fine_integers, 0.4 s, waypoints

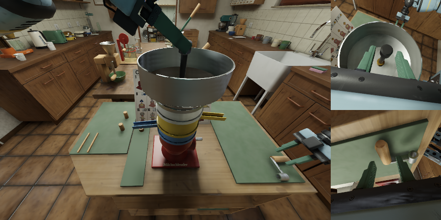R 415 -484 848, -1 57 -82, -100 -1 0, 44. L 464 -30 1240, 13 -77 -63, -98 -18 1, 44. Base. Head 0 42. Camera 209 -1 1287, 74 0 -67, 0 -100 0
41549,-48411,84833,-18849,18669,5923,4394,46355,-2974,124007,18622,-15410,8770,4362,0,0,0,-13,7315

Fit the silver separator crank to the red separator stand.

41534,-48399,82648,-18855,18674,5906,4395,45352,3028,128866,18540,-15480,8754,4362,-6,0,0,-13,7313
